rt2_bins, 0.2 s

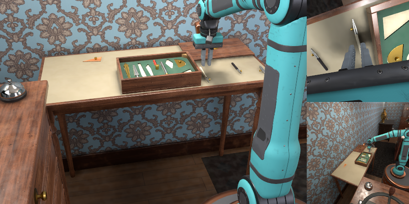R 601 -175 67, 0 0 -100, 38 92 0, 14. Camera -411 651 688, 74 -42 -53, -50 -87 -2

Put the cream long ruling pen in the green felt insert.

0 128 128 122 128 128 128 222
